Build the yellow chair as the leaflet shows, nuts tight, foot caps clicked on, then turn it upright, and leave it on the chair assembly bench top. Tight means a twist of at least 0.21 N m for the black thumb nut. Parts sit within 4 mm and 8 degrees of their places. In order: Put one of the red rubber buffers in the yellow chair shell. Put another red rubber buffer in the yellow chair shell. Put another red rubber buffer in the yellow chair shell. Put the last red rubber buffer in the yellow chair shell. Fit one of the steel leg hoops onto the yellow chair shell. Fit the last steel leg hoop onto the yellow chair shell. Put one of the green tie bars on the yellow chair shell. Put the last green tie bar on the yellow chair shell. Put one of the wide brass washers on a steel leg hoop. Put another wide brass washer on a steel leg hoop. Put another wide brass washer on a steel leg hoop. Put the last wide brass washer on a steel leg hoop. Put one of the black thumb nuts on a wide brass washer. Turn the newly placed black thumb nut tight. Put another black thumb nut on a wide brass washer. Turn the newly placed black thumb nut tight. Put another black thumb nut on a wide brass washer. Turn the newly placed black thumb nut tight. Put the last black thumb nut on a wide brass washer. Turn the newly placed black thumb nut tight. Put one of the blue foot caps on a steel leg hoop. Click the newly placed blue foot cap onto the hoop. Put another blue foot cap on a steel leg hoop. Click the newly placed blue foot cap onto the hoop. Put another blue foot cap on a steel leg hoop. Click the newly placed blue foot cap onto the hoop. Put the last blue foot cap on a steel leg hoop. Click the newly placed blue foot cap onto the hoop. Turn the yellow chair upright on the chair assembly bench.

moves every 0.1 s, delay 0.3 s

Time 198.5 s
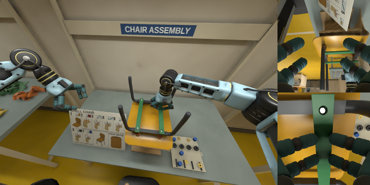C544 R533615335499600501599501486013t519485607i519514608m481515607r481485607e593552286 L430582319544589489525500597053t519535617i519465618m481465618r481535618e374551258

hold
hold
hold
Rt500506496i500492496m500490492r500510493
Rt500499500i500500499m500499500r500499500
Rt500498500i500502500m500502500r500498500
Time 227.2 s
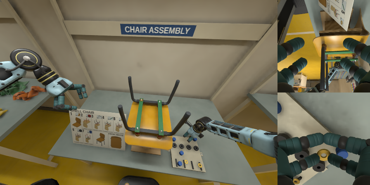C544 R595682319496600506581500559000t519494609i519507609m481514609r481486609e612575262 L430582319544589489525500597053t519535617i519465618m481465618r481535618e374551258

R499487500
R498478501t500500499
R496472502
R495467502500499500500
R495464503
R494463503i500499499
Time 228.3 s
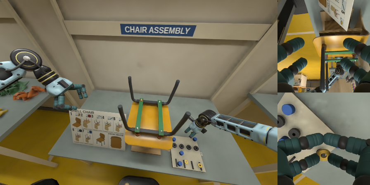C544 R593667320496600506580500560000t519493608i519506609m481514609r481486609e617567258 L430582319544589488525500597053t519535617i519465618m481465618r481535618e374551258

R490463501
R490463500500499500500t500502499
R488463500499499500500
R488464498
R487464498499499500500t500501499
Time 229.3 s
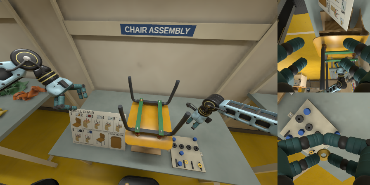C544 R585636322496600505579500562000t519494608i519507609m481514609r481486609e621557254 L430582319544589488525500597053t519535617i519465618m481465618r481535618e374551258

R484465496499499500500e498489505
R484465496e498489504
R484466496e496489507
R482466496
R480467497499499500500
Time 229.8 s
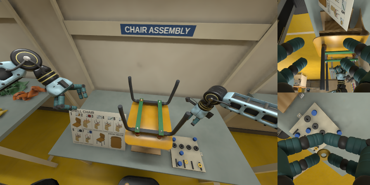C544 R578623321496600505578500563000t519494608i519507609m481514609r481486609e621553254 L430582319544589488525500597053t519535617i519465618m481465618r481535618e374551258

R478468497t500500499
R476471498
R474473499500499500500i500499499
R470477500500499500500t500501500
R468480502
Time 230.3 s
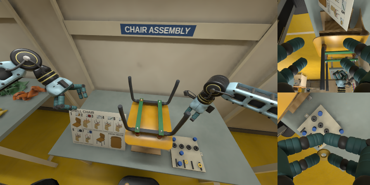C544 R571609320496600504577500564000t519493608i519507609m481514609r481486609e620549257 L430582319544589489525500597053t519535617i519465618m481465618r481535618e374551258

R466484502500499500500
R465487503
R464491504500499500500
R463494505
R463496505
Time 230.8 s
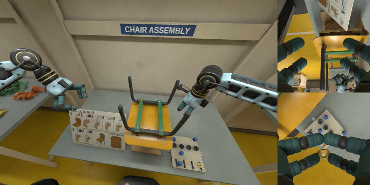C544 R559600320497600504576500564000t519493608i519507609m481514609r481486609e616546264 L430582319544589489525500597053t519535617i519465618m481465618r481535618e374551258

R463498505500499500500
R463499505t500502499i500498498e475495524
R463500506i500498498e472493524
R463501507500499501500i500498499e471494523
R464501510t500501500e471498522
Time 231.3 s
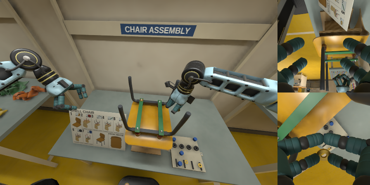C544 R545598323497600504576500565000t519493608i519507609m481514609r481486609e607544274 L430582319544589489525500597053t519535617i519465618m481465618r481535618e374551258

R466503514
R469505518501499500500
R474508522
R479510526501499500500
R485512529
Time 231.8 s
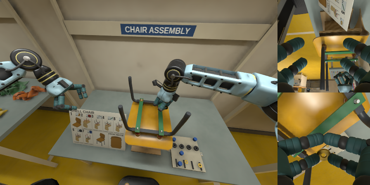C544 R530598327497600503575500566000t519494609i519507609m481514609r481486609e596542283 L430582319544589489525500597053t519535617i519465618m481465618r481535618e374551258

R490513532
R494514532
R496514531501499500500
R497512527
R498510521
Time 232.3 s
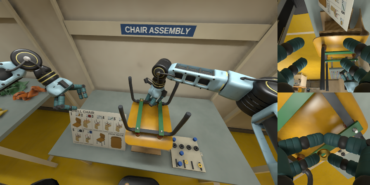C544 R522602337497600503574500567000t519494609i519507609m481514609r481486609e585545290 L431583319544589489525500597053t519535617i519465618m481465618r481535618e374551258

R500506514
hold
hold
hold
hold
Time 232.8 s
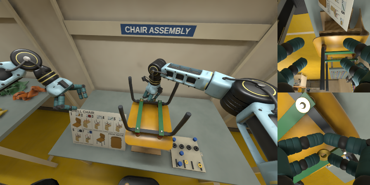C544 R520607347497600503574500567000t519494609i519507609m481514609r481486609e577548293 L431583319544589489525500597053t519535617i519465618m481465618r481535618e374551257

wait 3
R502499498
hold
Rt500500499
hold
hold
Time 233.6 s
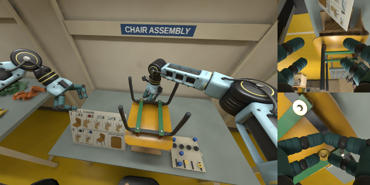C544 R520607349497600503574500567000t519494609i519507609m481514609r481486609e577548293 L431583319544589489525500597053t519535617i519465618m481465618r481535618e374551257

R510502501500500501500
R519504503t500501500
R528507505501500502500
R530508505
R526507504
R518506503
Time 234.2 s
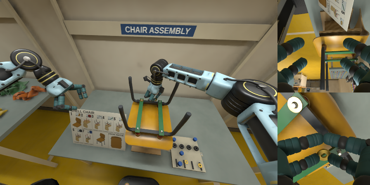C544 R523608349497600503574500567000t519493609i519506609m481514609r481486609e579548293 L431583319544589489525500597053t519535617i519465618m481465618r481535618e375551257

R510506501501500500500
R505506500
R502506499
R501507499
R501507499
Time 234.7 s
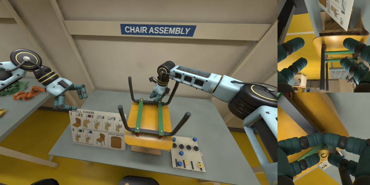C544 R531611351496600505574500567000t519493609i519506609m481514609r481486609e584550291 L430583319544589489525500597053t519535617i519465618m481465618r481535618e374551257

R501508499t500502499
R501508499
R501507498
R501505498t500501499
hold
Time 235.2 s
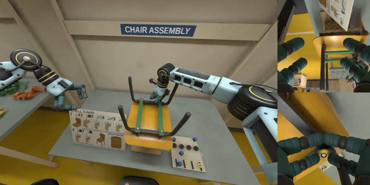C544 R531614351496600505574500567000t519494609i519506609m481514609r481486609e584551291 L430583319544589489525500597053t519535617i519465618m481465618r481535618e374551257

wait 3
Rt500499500i500500499r500503498
Rt500494500i500505500m500500499r500500499
Rt500489501i500511501m500504500r500497500
Rt500489501i500512501m500505500r500496500
Ri500508500r500496500
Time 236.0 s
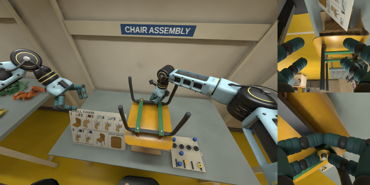C544 R531616351496600505574500567000t519494608i519507609m481514609r481486609e584552291 L430583319544589489525500597053t519535617i519465618m481465618r481535618e374551257

Rt500498500
hold
hold
hold
hold
R501489499
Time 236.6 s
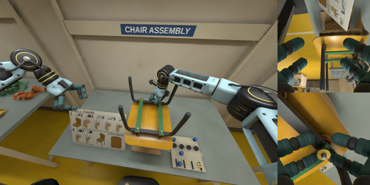C544 R531616351496600505574500567021t519481609i519519609m481518609r481482609e584552291 L430583319544589489525500597053t519535617i519465618m481465618r481535618e374551257

R500479497
R496467487
R492461473t500499500i500501500m500501500r500499500
R487463456500501500500
R488468444500502500500t500499500m500501500r500499500
R502476440500505501500r500499500e530485482
R522483443499509501500
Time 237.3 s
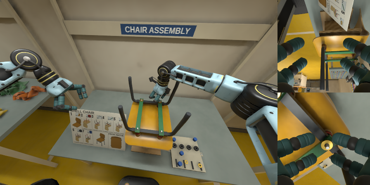C544 R530608348495600505574500567021t519481609i519519609m481519609r481481609e586549290 L430583319544589488525500597053t519535617i519465618m481465618r481535618e374551257

R545489453499513501500
R560495464499516500500
R569499471499517500500
R571503475499518500500
R570510474500518500500
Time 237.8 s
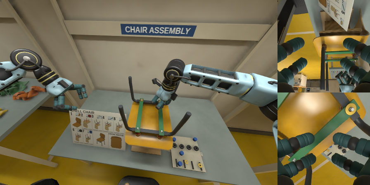C544 R532598328495600507579499561023t519480609i519520609m481520609r481480609e599543281 L431582319544589488525500597053t519535617i519465618m481465618r481535618e375551258

R567518473500518500500
R561529470500517500500
R555539468500516500500
R547548467500515500500
R541553466500515499500
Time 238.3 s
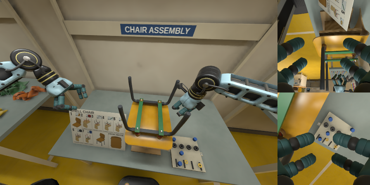C544 R558600317496600509591500541023t519480609i519520609m481520609r481480609e617546261 L430582319544589488525500597053t519535617i519465618m481465618r481535618e374551258

R536557466500514499500
R533558466500513499500
R531559467500513500500
R531558467501513500500
R531559466501513500500
